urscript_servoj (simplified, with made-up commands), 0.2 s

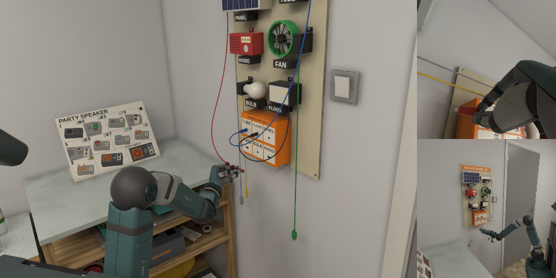R joints 9 12 124 -62 -70, 662 -124 924, 72 -69 2, 62 66 43, 0, tips 15 38 125, 16 55 126, 6 45 63. Torso joints 309. Base. Camera -365 -377 1454, 88 30 -36, 30 -95 -7
servoj([0.1600, 0.2146, 2.1575, -1.0752, -1.2211])
rq_move(255)
set_thumb([0.015, 0.038, 0.125])
set_index([0.016, 0.055, 0.126])
set_middle([0.006, 0.045, 0.063])
set_torso([0.309])
set_base([0.000, 0.000, 0.0000])

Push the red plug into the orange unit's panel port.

servoj([0.1984, 0.2395, 2.2159, -1.3690, -1.2773])
set_thumb([0.016, 0.048, 0.122])
set_index([0.018, 0.044, 0.122])
set_base([0.000, 0.000, -0.0001])
